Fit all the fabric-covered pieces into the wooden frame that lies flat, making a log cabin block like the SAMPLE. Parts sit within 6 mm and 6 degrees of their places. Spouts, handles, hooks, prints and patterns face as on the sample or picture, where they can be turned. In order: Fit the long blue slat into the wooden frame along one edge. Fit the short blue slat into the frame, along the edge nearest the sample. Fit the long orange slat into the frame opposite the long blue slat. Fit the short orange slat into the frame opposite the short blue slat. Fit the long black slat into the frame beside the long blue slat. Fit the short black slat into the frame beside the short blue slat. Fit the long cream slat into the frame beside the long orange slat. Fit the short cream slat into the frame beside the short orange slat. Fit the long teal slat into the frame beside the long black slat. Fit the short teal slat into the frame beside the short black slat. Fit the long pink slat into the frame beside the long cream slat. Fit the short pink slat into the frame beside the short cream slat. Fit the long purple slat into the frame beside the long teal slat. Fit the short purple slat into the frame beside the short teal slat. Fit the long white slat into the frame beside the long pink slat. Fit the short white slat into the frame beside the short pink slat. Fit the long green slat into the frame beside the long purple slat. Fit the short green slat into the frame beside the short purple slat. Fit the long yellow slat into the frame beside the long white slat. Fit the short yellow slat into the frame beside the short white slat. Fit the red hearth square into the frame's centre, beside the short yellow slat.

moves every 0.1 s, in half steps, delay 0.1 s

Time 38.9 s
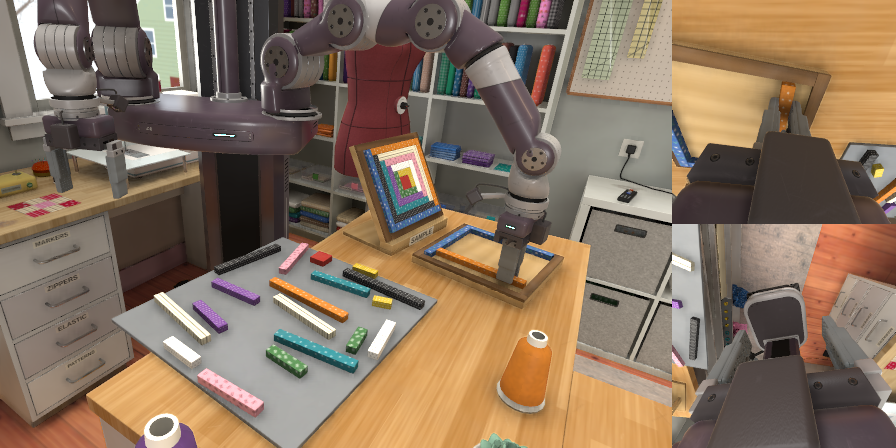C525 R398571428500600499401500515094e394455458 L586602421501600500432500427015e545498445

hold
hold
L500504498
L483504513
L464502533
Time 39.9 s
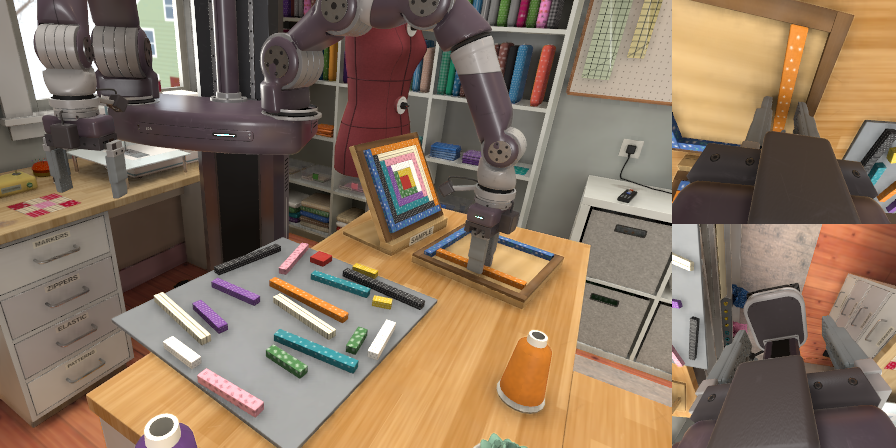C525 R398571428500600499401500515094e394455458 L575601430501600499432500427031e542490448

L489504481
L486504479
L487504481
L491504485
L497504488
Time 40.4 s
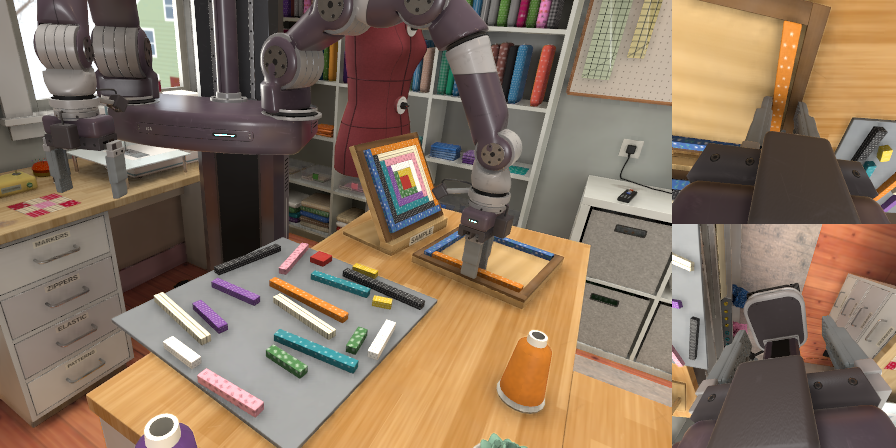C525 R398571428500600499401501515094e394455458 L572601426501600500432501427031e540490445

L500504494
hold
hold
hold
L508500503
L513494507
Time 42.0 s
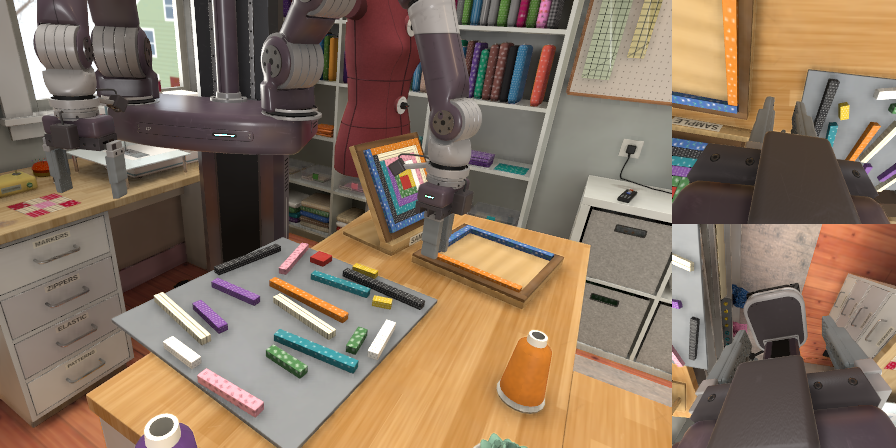C525 R398571428500600499401500515094e394455458 L547588418501600500434501425026e523474440

L397506464500496504500
L397512464
L395518462500496502500
L397522462
L397530464498498502500
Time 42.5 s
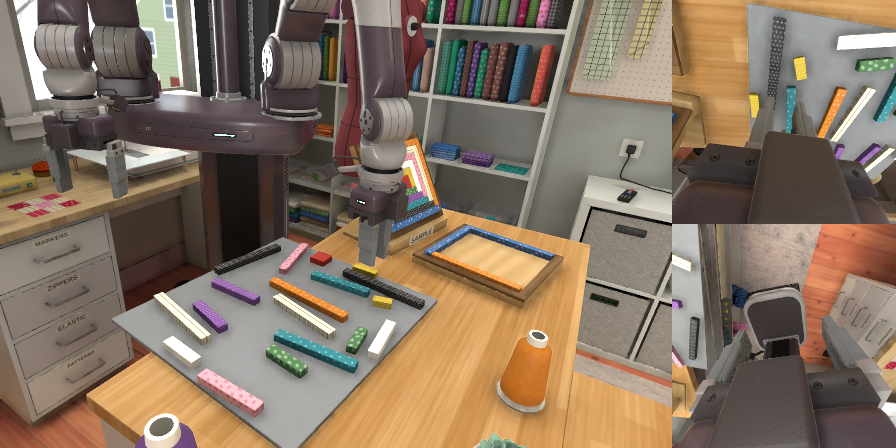C525 R398571428500600499401500515094e394455458 L518589409501600500437501423026e506471432

L401534465498496504500
L422530472
L444524478500498502500
L469518486
hold
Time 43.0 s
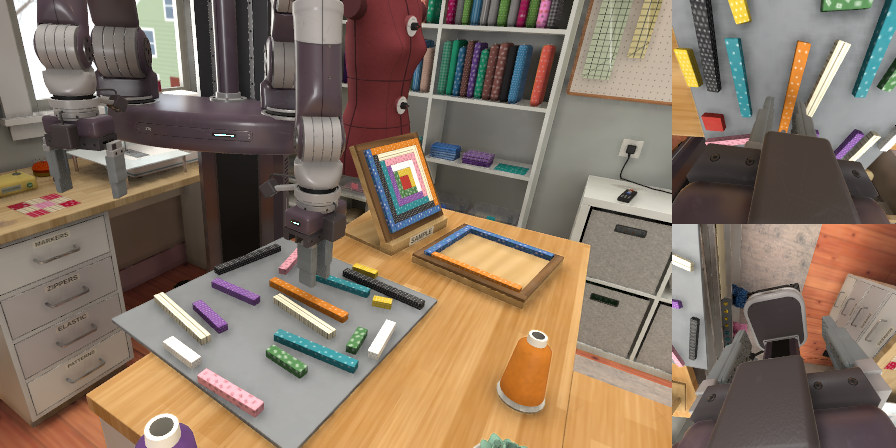C525 R398571428500600499401500515094e394455458 L495596402501600500438500421026e492476424

hold
Re494488523 Le497478508
hold
hold
L502518496
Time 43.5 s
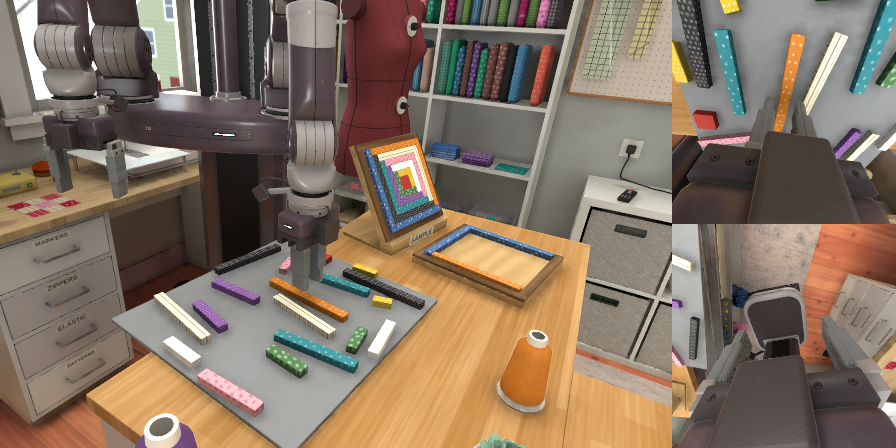C525 R398571428500600499401501515094e394455458 L494596402500600500439500421026e491477423

L502532496
L502536498
L502530498
L502522498498500498500
L502514498
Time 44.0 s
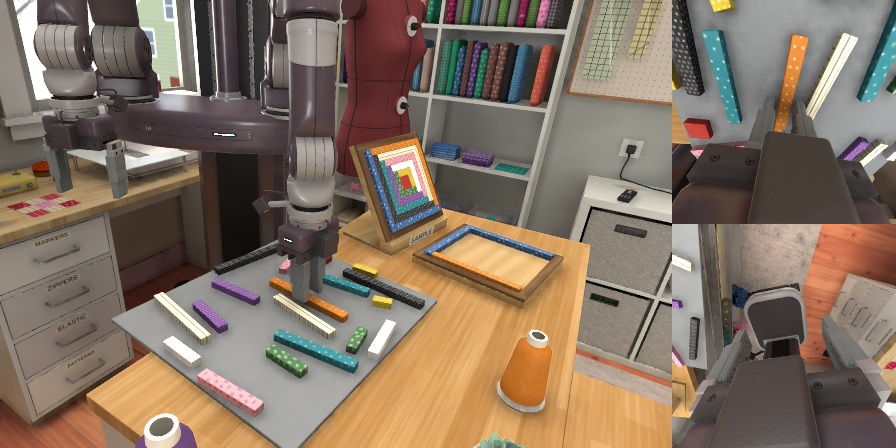C525 R398571428500600499401501515094e394455458 L494603402500600500439500421026e492482420

L500508498500500500500
L502504496
hold
L502504496500500500474
hold
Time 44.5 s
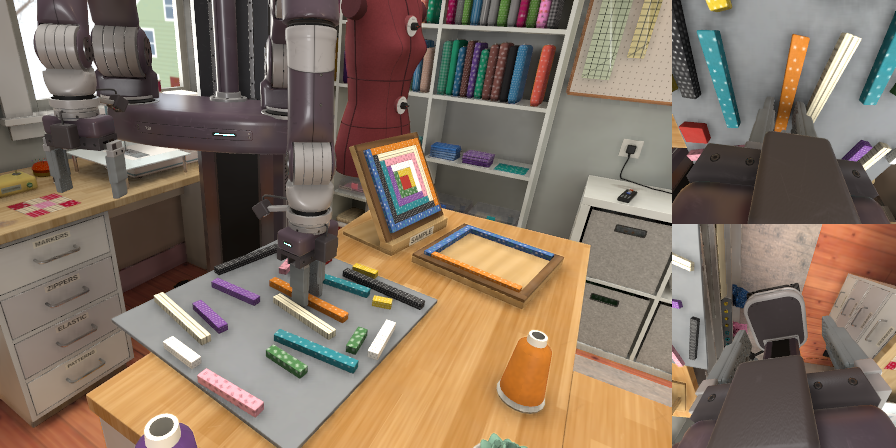C525 R398571428500600499401501515094e394455458 L494604402501600499439500421026e492483419

hold
hold
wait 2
L502492498
L502478498
L502464498
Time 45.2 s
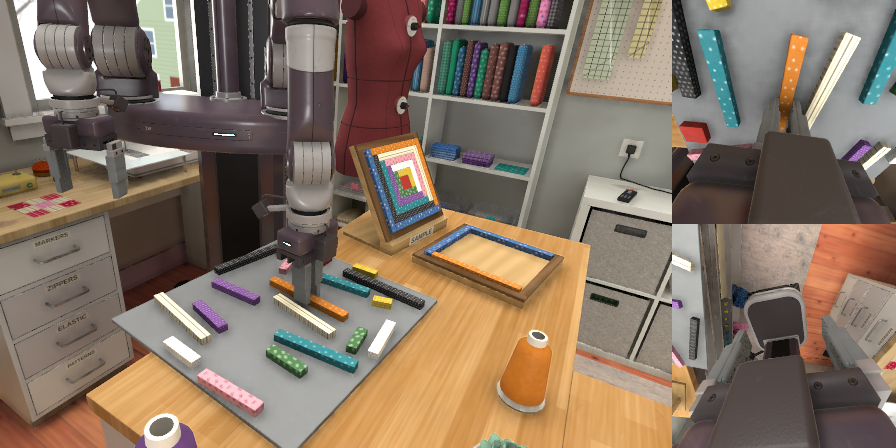C525 R398571428500600499401500515094e394455458 L494603402501600499438499421015e491482420

L506458498
L520468503502492502500
L539482507502484502500
L563488513502476500500
L582486520502468500500
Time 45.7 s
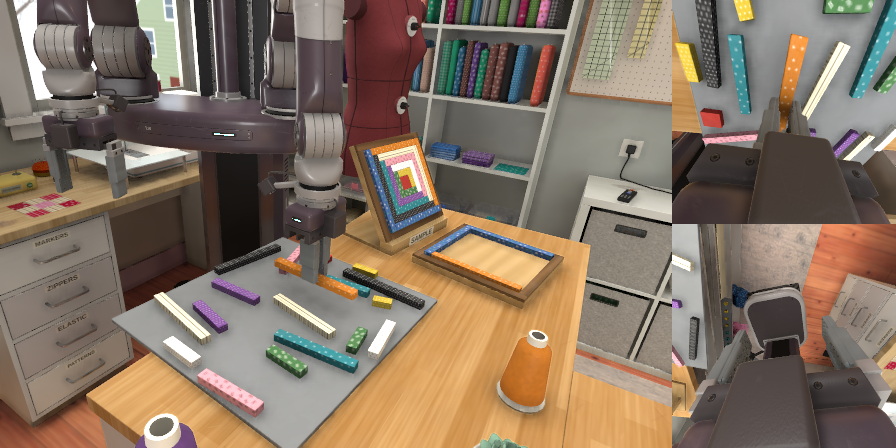C525 R398571428500600499401501515094e394455458 L498594403500600499443499418015e494474425

L588486524502464498500
L590488523502464498500
L590490523502464498500
L592492523502464496500
L592494523502464496500
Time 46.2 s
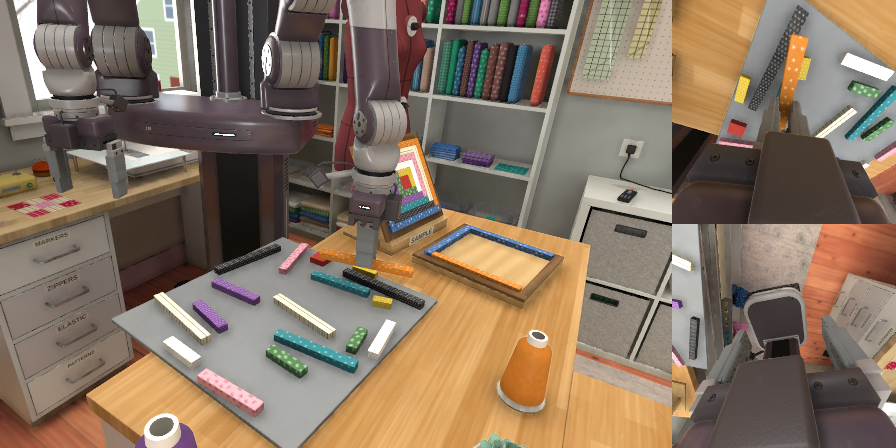C525 R398571428500600499401501515094e394455458 L520589410500600500472500404015e509471432

L592496523502464496500
L590500523504464496500
L592502523504464496500
L592502521502464496500
L592504523502464496500
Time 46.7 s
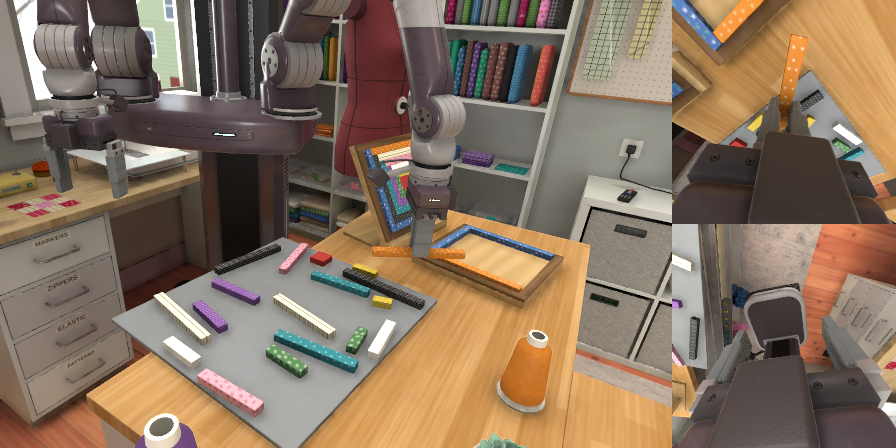C525 R398571428500600499401501515094e394455458 L544587417502600502505502400015e521473439

L594508523502464496500
L592510523502464496500
L592512523500464496500
L592512523500464496500
L592516523502464496500
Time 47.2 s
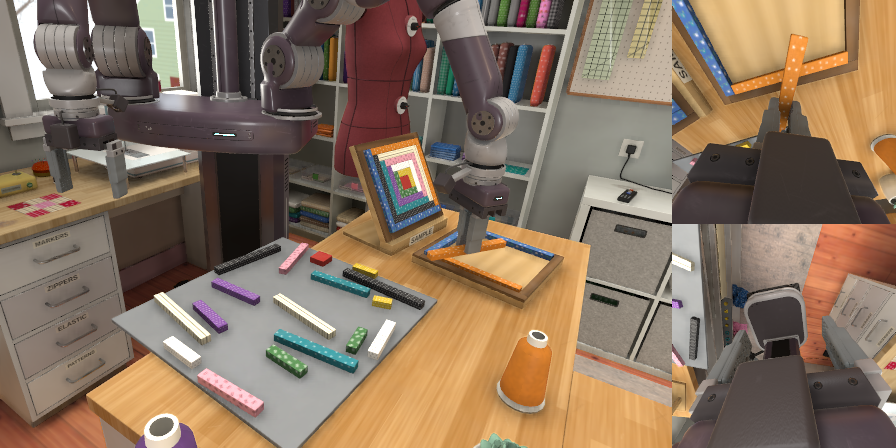C525 R398571428500600499401501515094e394455458 L568588424503600503538502408015e534479445

L594518523502464496500
L594520521500464494500
L590522521500464494500
L573520517500470496500
L553516510500480496500
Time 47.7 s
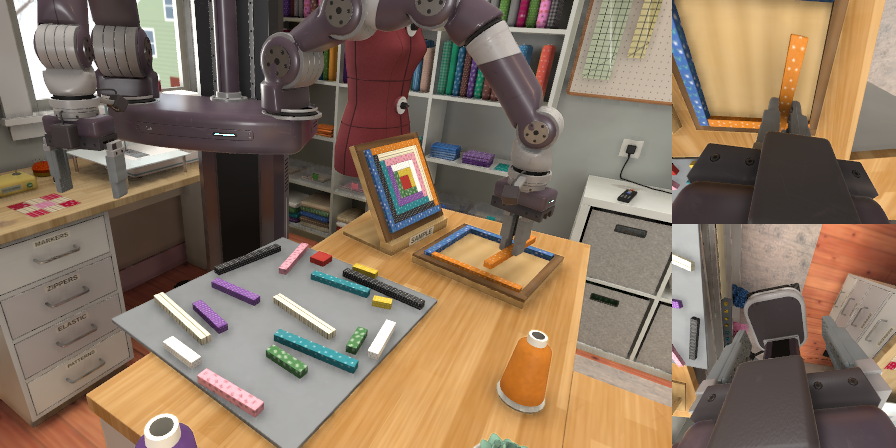C525 R398571428500600499401501515094e394455458 L592592431504600505567501425015e545491450

L530510504
L512508499
hold
L504504498500498500500
hold
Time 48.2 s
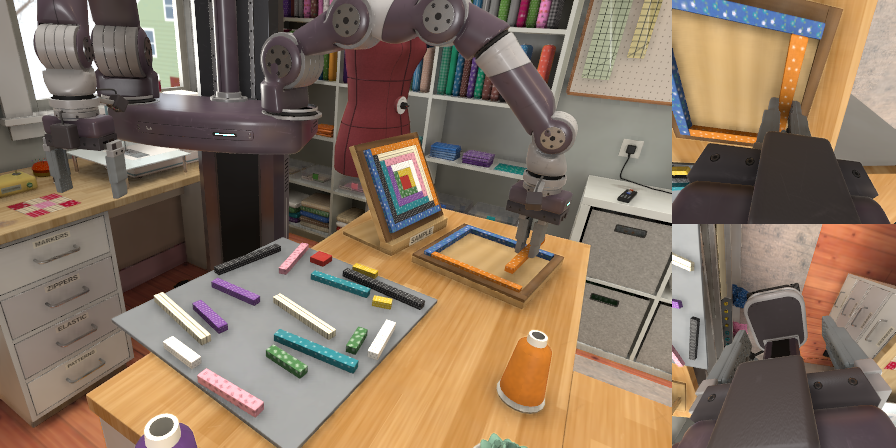C525 R398571428500600499401501515094e394455458 L599594433506600505573499431015e548496451

hold
L504508498502502500500
L506514500
L506524500502500502500
L504530498
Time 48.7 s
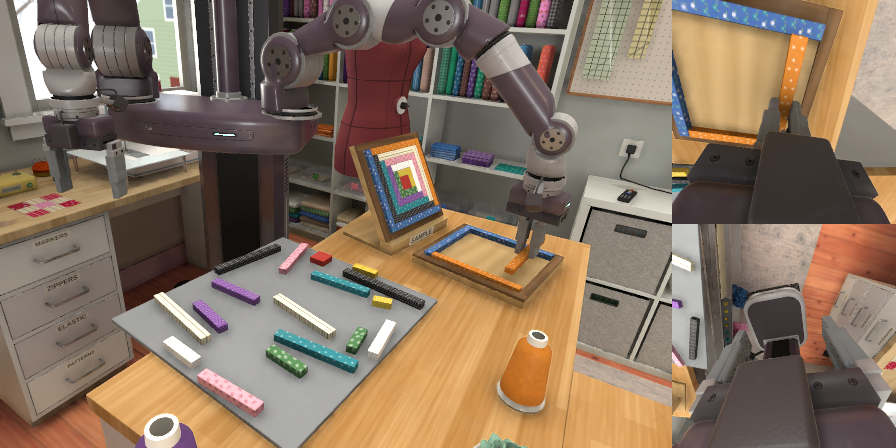C525 R398571428500600499401501515094e394455458 L599595433506600505573499432015e548497451

L502522494
L499512490
L499516492494500504500
L502522496489500509500
L504522498
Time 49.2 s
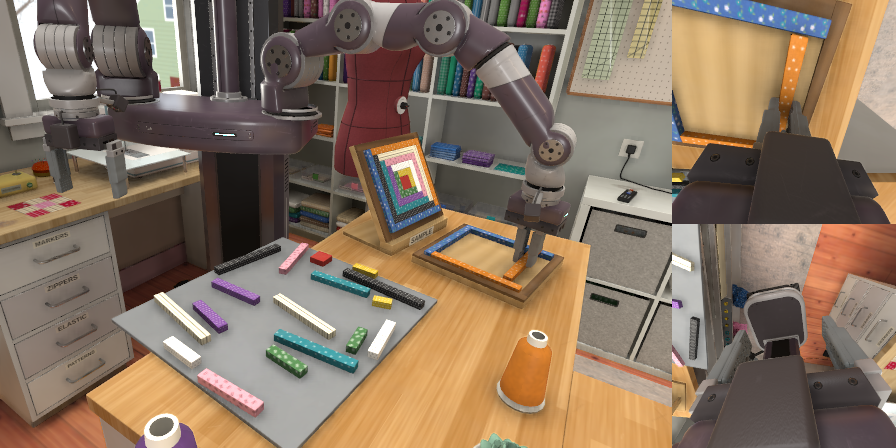C525 R398571428500600499401501515094e394455458 L598599433504600504573500432015e549501451

L506516500498500502516
hold
hold
hold
hold
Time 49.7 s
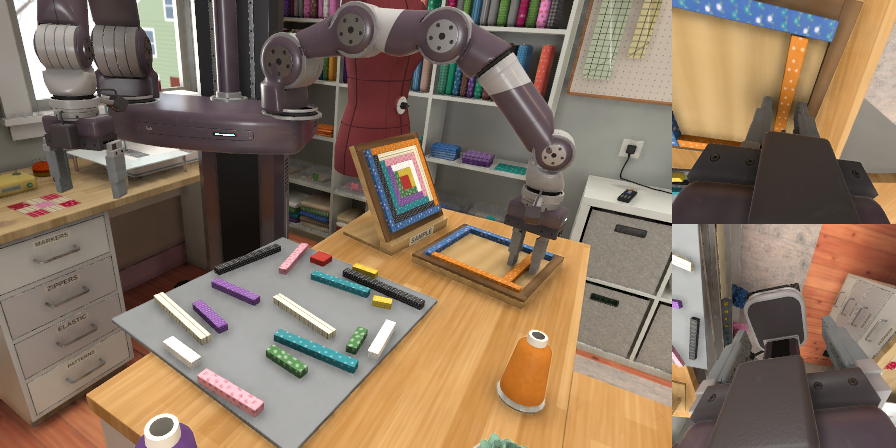C525 R398571428500600499401501515094e394455458 L599602433501600501573500432031e551503452

hold
L506502496498500502500
L510502493
L513504489
L515504485
L519504483
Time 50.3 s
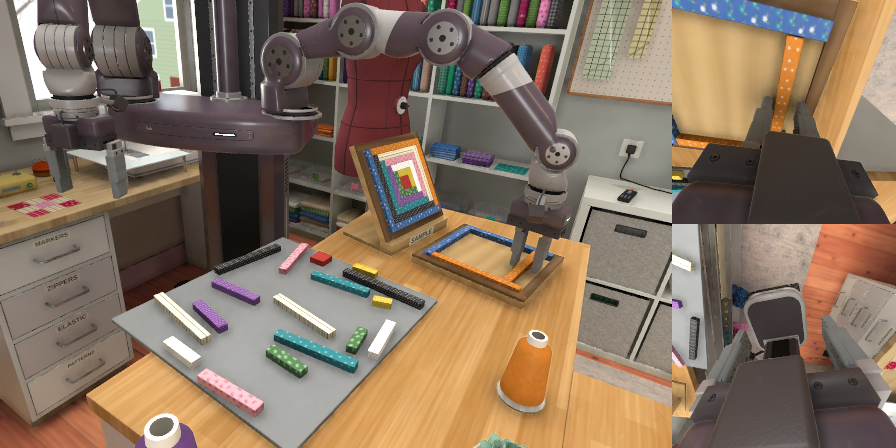C525 R398571428500600499401501515094e394455458 L600601432500600500573500432031e551504452

L523504480
L523506480
L519506485
L513506489
hold
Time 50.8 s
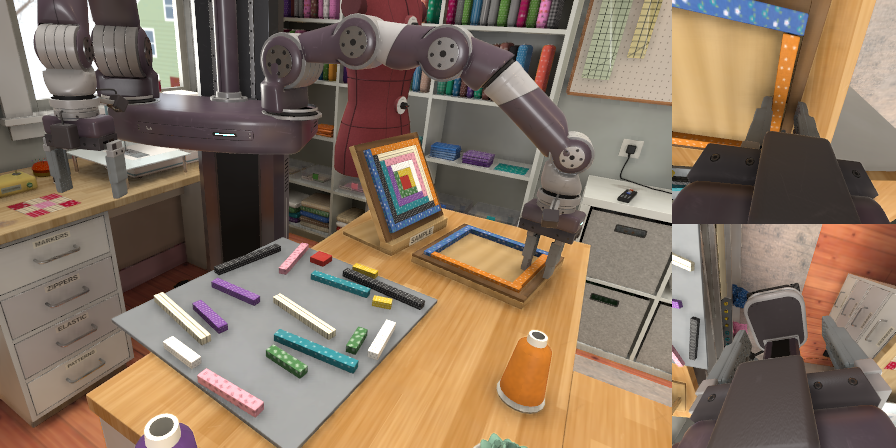C525 R398571428500600499401501515094e394455458 L604601428500600500573500432031e552510450

hold
hold
L500502502
L492494507
L490480505
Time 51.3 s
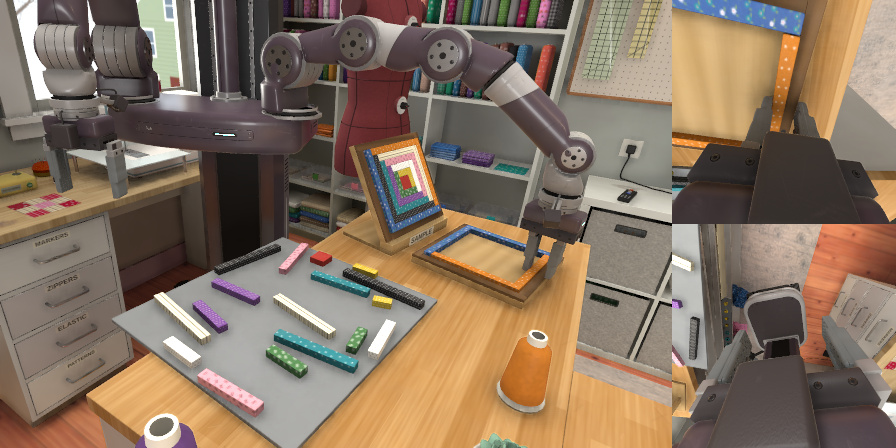C525 R398571428500600499401500515094e394455458 L604601428500600500573500432031e552510450

L492466499500502500496
L488472495500508500500
L483482491500516500500
L467488488502524502500
L453486483502532502500
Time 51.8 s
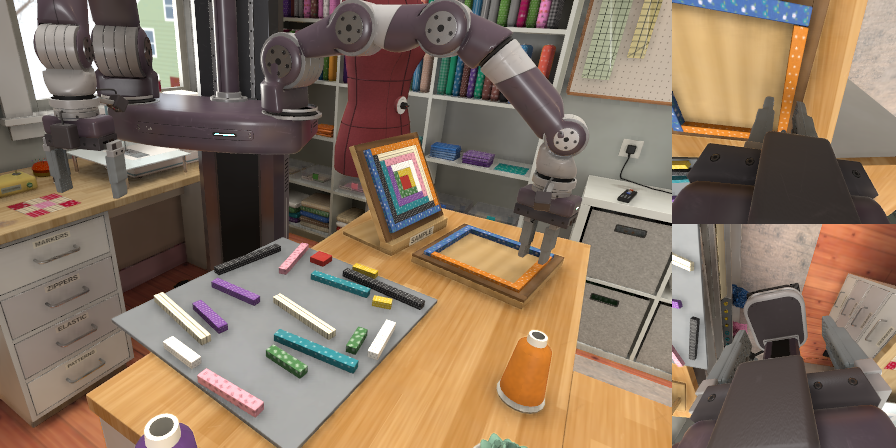C525 R398571428500600499401500515094e394455458 L599594429501600500569499427027e550499451

L444486480500536502500
L442488480500536502500
L441492482500536500500
L443494482500536500500
L440494480500534502500
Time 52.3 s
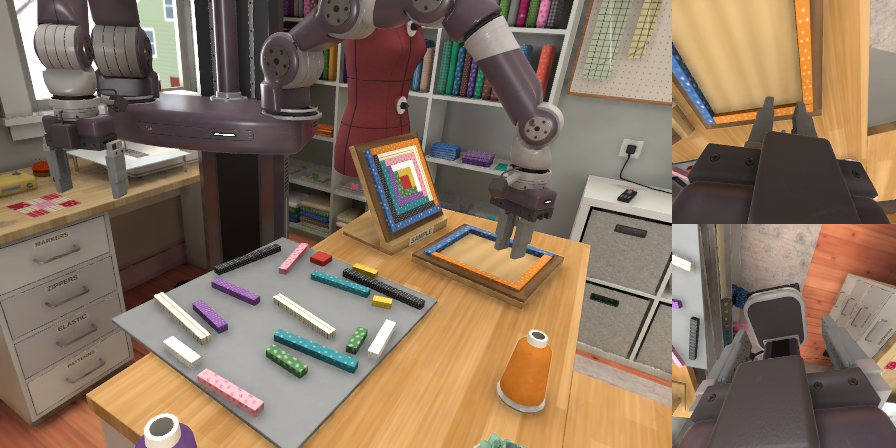C525 R398571428500600499401500515094e394455458 L584590425501600500542499409027e542487447

L442496480500534502500
L440500480500536502500
L442504480500536502500
L440506480500536502500
L440506480500534502500
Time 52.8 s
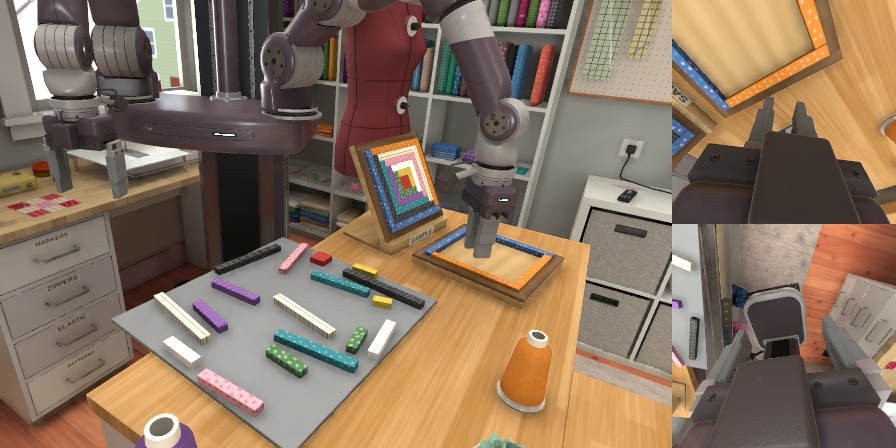C525 R398571428500600499401500515094e394455458 L568588420501600499510499400027e534480444

L442508480500534500500
L443512482500536500500
L443514482500536502500
L442516480500534502500
L442518480500534502500
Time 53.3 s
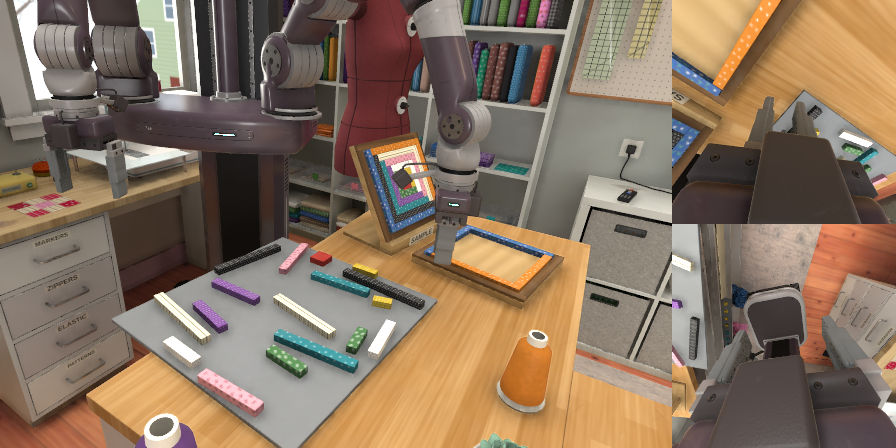C525 R398571428500600499401500515094e394455458 L551590416501600499476500403027e526477439

L442520480500536500500
L443522482500536500500
L445524482500534502500
L457522485500528502500
L469516488500520502500
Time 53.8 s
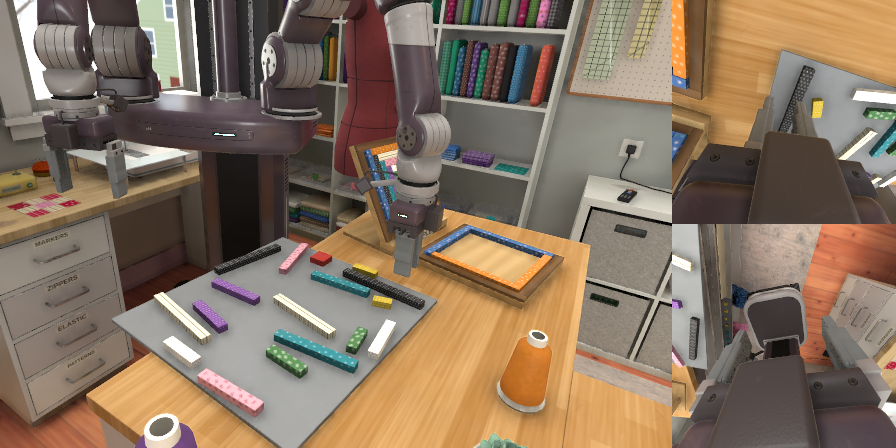C525 R398571428500600499401500515094e394455458 L535595411501600499446500416027e518477433

L485510493500510502500
L496506496
hold
L502504496500500500500
hold
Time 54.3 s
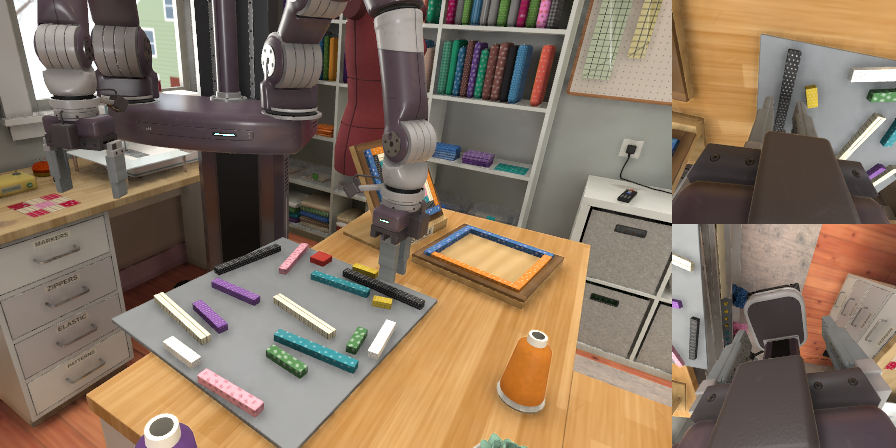C525 R398571428500600499401500515094e394455458 L530596410500600499439500421027e516478431

hold
L502520498
L502534498
L502536496
L502530496
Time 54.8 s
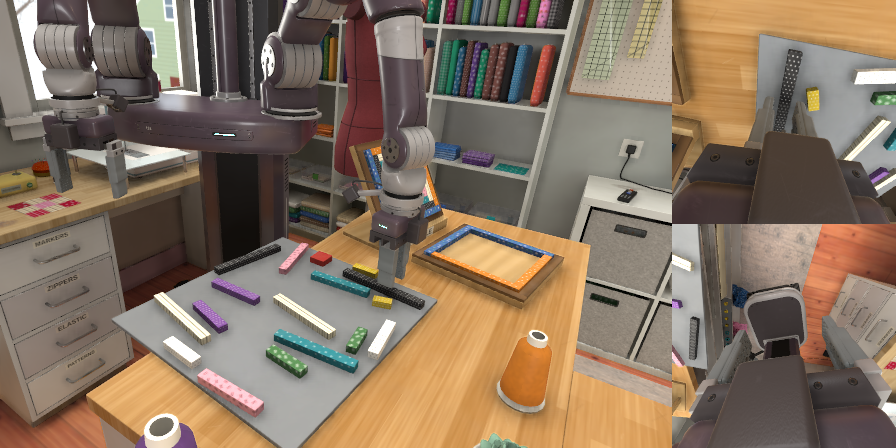C525 R398571428500600499401501515094e394455458 L530600410500600499438500421027e516481430

L502522498
L502516498
hold
L502506496
L502504496500500500473
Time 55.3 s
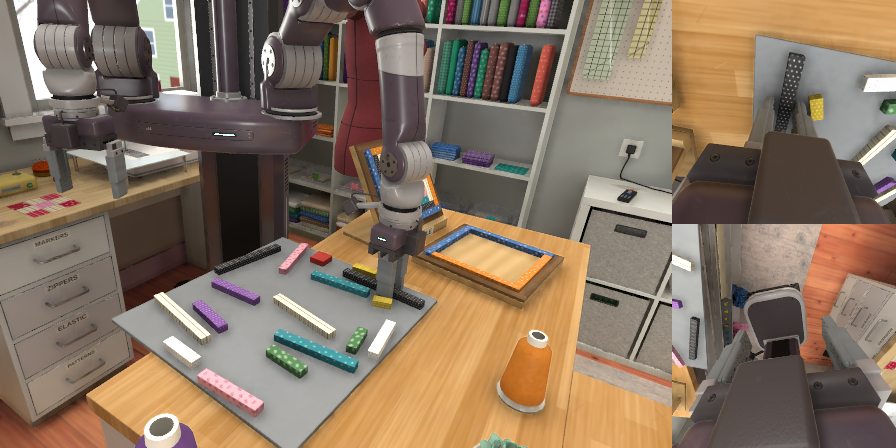C525 R398571428500600499401501515094e394455458 L530604410500600499438500421027e517485429

hold
hold
hold
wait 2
L502492498
L502478498
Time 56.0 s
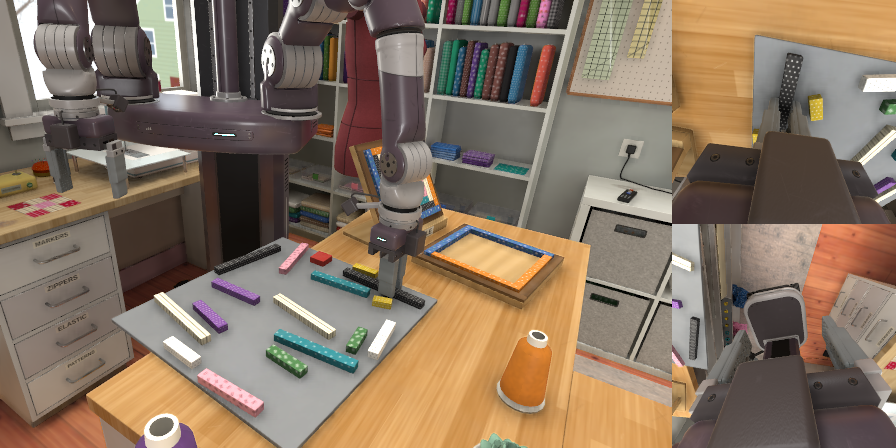C525 R398571428500600499401500515094e394455458 L530604410500600499438500421015e517485429

L502464496
L506458498
L521466506
L540478521500502500500
L563482535
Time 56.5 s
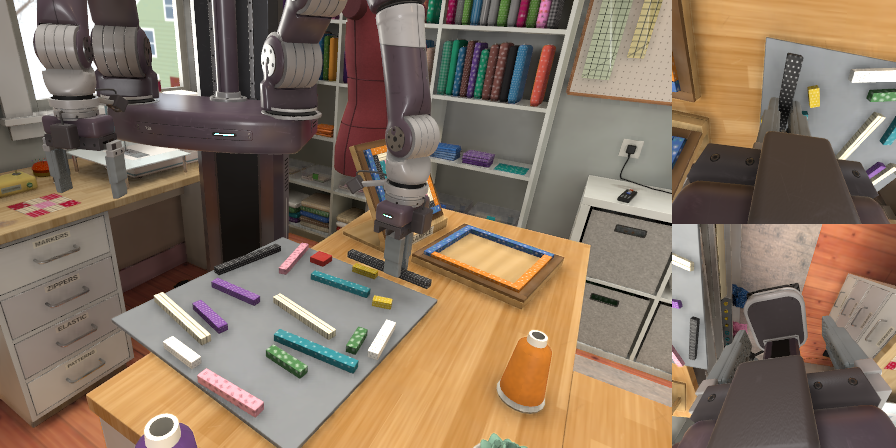C525 R398571428500600499401501515094e394455458 L533594412500600499438499421015e516477433

L581478544500502498500
L590482547500504498500
L594484551500504496500
L594490551500504496500
L592496551500504496500
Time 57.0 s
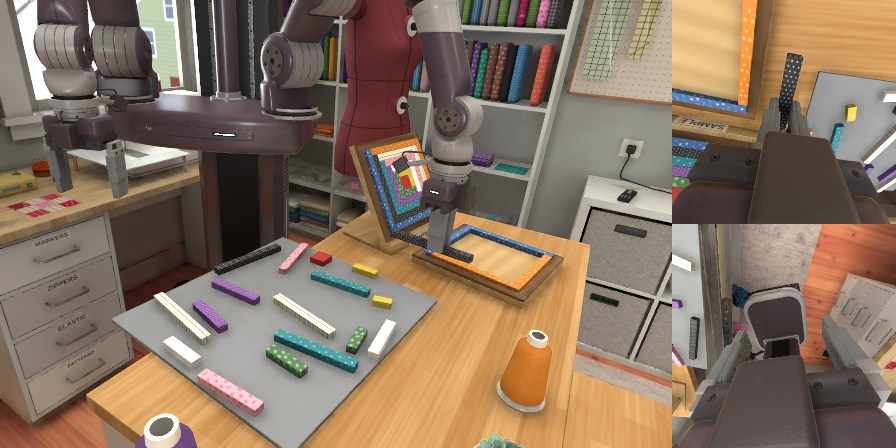C525 R398571428500600499401501515094e394455458 L555588425502600497436499423015e527474444

L594502553500504496500
L594508553500504496500
L596512553500504496500
L594516551
L592524551500502496500
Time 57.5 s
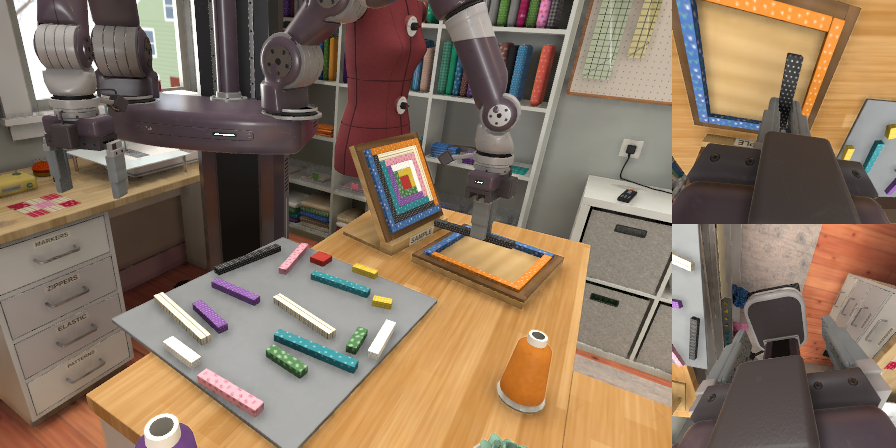C525 R398571428500600499401501515094e394455458 L579589440503600496433499426015e539478456

L590528549498504496500
L575526541
L554520528500502496500
L529512512
L512508503
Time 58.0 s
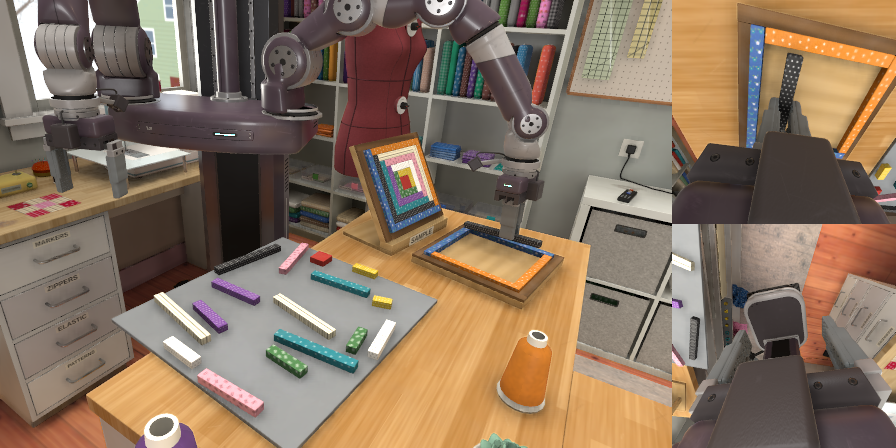C525 R398571428500600499401501515094e394455458 L597594451506600494431500427015e549488464

hold
hold
L506508494
L508512493
L506522496
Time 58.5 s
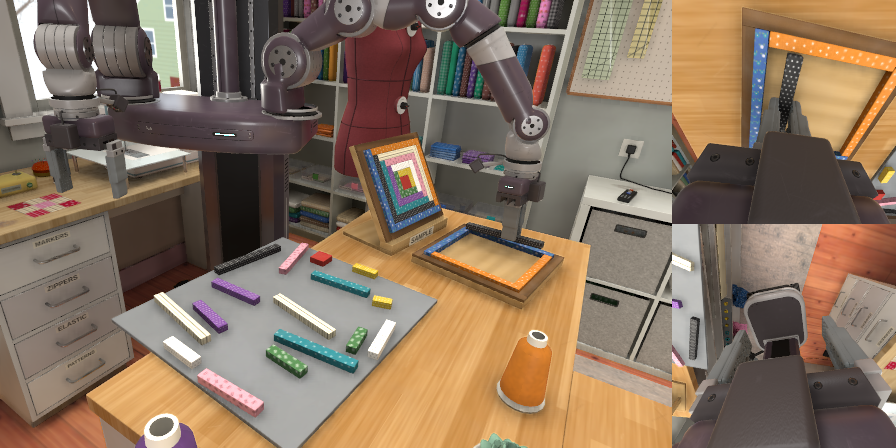C525 R398571428500600499401501515094e394455458 L598595451506600494431500427015e550490465

L502528498
L498522500
L498512502502500502500
L498516502507500508500
L502524498511500511500
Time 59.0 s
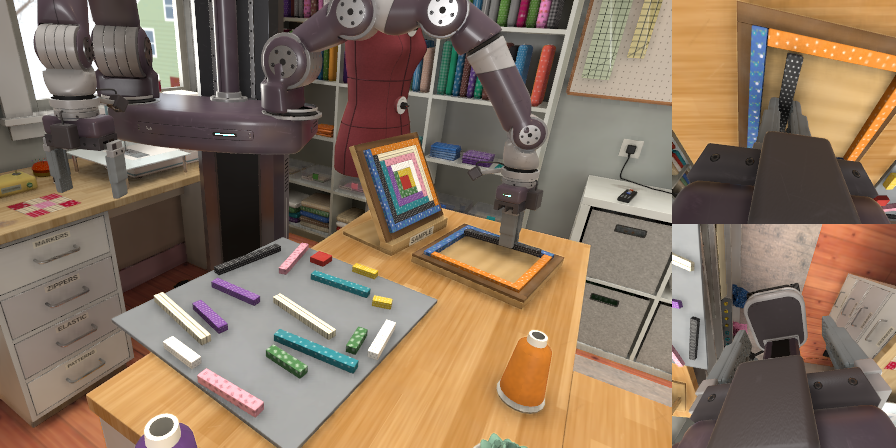C525 R398571428500600499401501515094e394455458 L598599451505600495431500427015e551493464

L502526496
L504516496502500502516
L504508498
hold
hold
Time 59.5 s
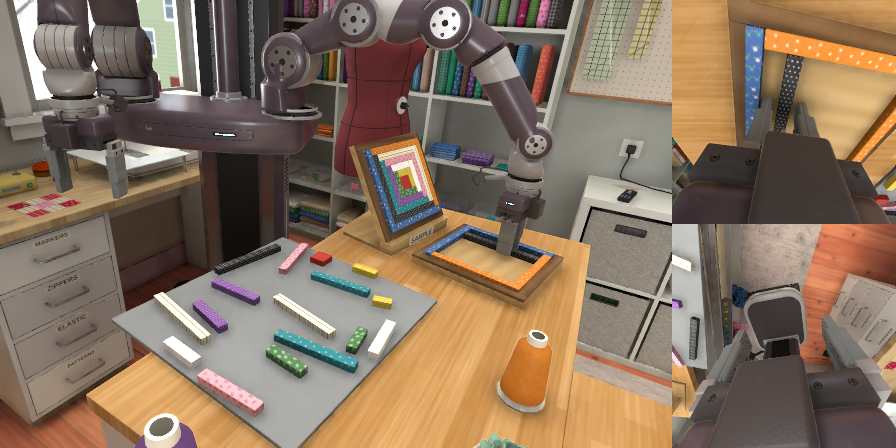C525 R398571428500600499401501515094e394455458 L598602451501600500431500427031e552498463

L504504498502500500500
L498500502511500491500
L491496509521498482500
L487496509524498478500
L489498509525500480500
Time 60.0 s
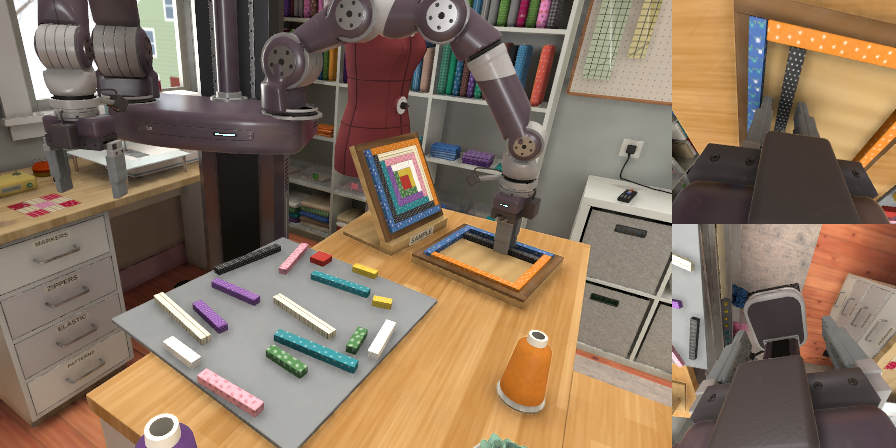C525 R398571428500600499401500515094e394455458 L596601453509599510433513427031e550495460

L498502506515500487500
L509504507
L515504511
L519504515
L521504516
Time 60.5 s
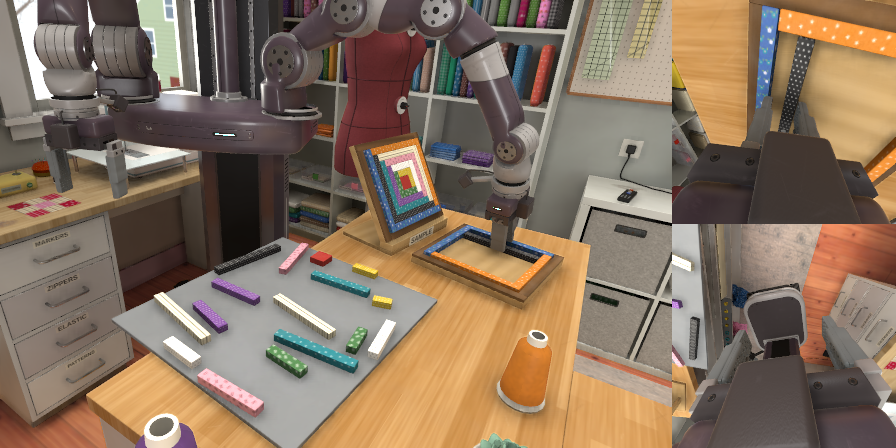C525 R398571428500600499401500515094e394455458 L597601456517597518434525429031e548493458

L519504515
L513504511
L508504505
hold
hold
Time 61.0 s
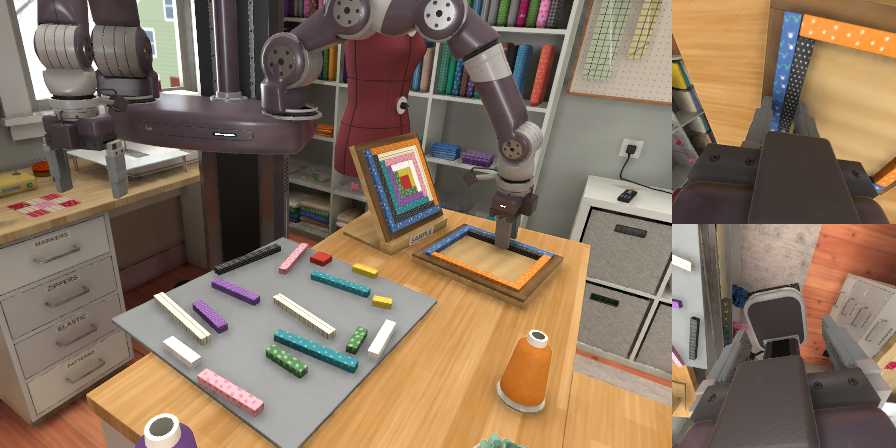C525 R398571428500600499401501515094e394455458 L600601459517597518434525429031e549494460

hold
L497500492
L491494487
L491480487
L491468489500502500500
L483472481502508502500
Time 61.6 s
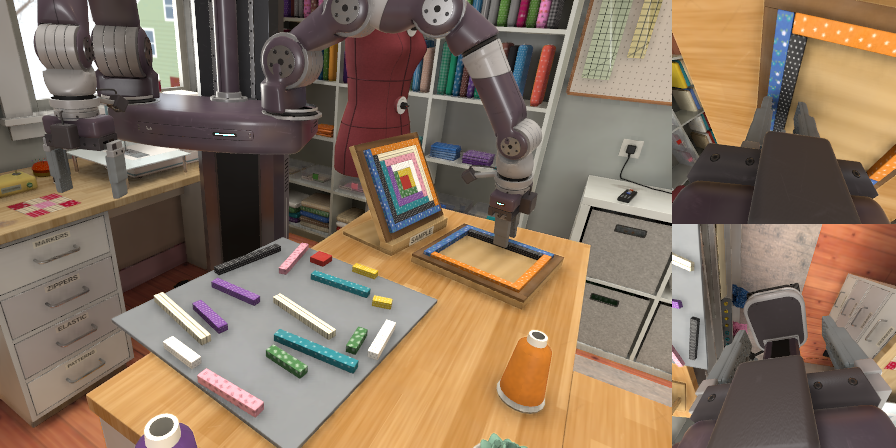C525 R398571428500600499401500515094e394455458 L598598457517597518434525429031e548492459

L470484470502514504500
L446488454504524506500
L425488441505532508500
L413488436505534510500
L409490437505534510500
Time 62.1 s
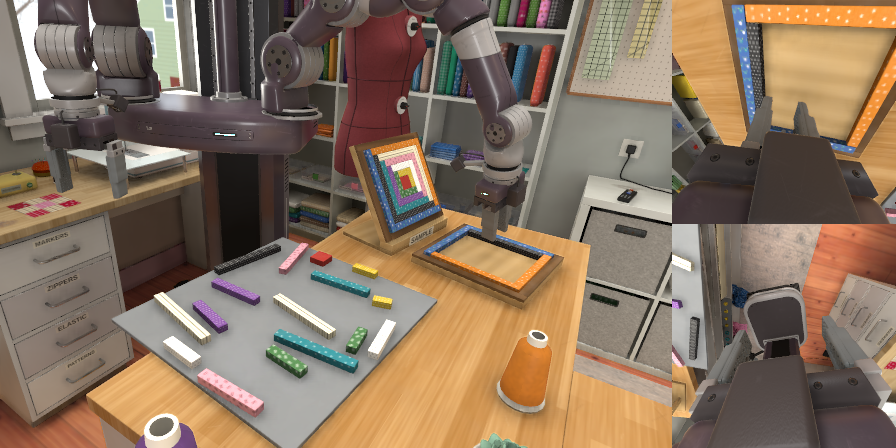C525 R398571428500600499401500515094e394455458 L586592448518597518422525442031e540483454

L406492443505534510500
L402494447505534510500
L402496451503534508500
L398498455503534510500
L397500460505534510500
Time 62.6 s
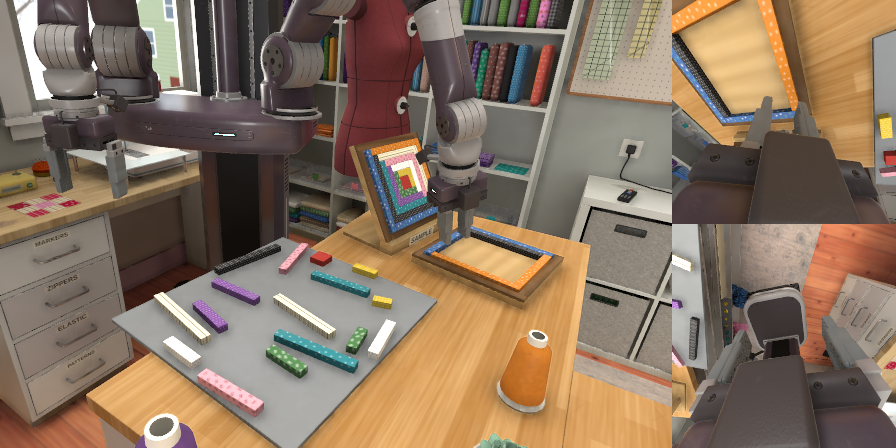C525 R398571428500600499401500515094e394455458 L560588434517597516407521471031e526475444

L395502464505536510500
L394504472503536510500
L392506478503534508500
L392508482503534508500
L391510488505534510500
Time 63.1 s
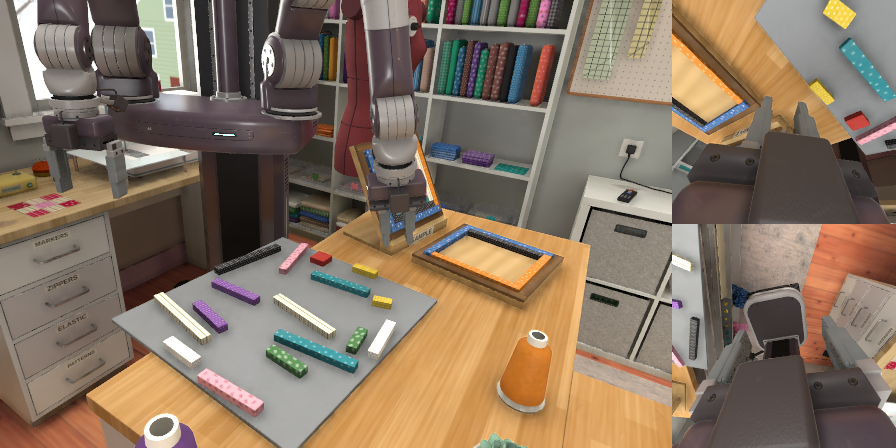C525 R398571428500600499401500515094e394455458 L531588425516598515401516504031e509470437

L389514494505534510500
L392516498503534510500
L392516504503536510500
L392518510505536508500
L393520514505534508500
